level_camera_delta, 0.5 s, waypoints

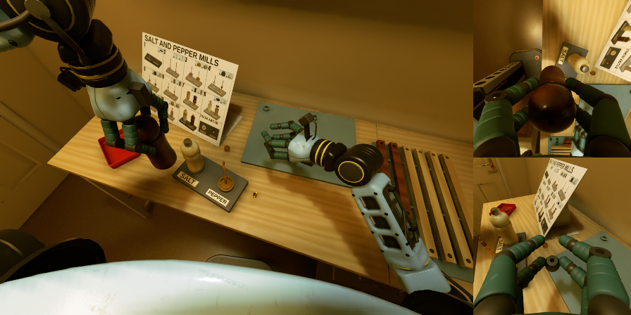R 97 407 328, -64 41 65, 71 -1 70, 18, tips 19 -17 131, 19 17 131, -19 18 131, -19 -17 131. L -171 287 230, 3 100 0, 26 -1 97, 35, tips 19 26 131, 19 -26 131, -19 -26 130, -19 27 130. Base. Camera 608, 0 84 54, 100 0 0

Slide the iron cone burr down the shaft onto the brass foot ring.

R356475437500439500499t500500500i500500500m500491497r500507499 L499500500500500500484t499491498i501515496m501520493r501480494 B500500500
